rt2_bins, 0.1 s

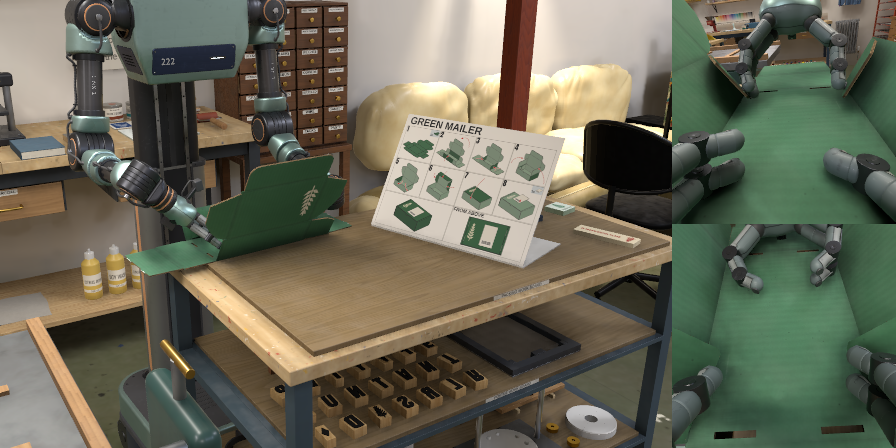R 420 -115 40, 0 72 -69, 100 1 0, 95, tips 0 -56 146, 12 55 147, -12 56 147. L 426 0 27, 9 -96 -25, -99 -5 -15, 55, tips 0 36 134, 12 -35 135, -12 -35 135. Base. Camera 1881 -805 636, -77 55 -33, 58 82 0

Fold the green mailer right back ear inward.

0 128 120 129 128 128 128 58 128 128 128 128 128 128 128 128 128 128 128 128 128 128 128 129 128 128 128 128 128 128 128 128 128 128 128 128
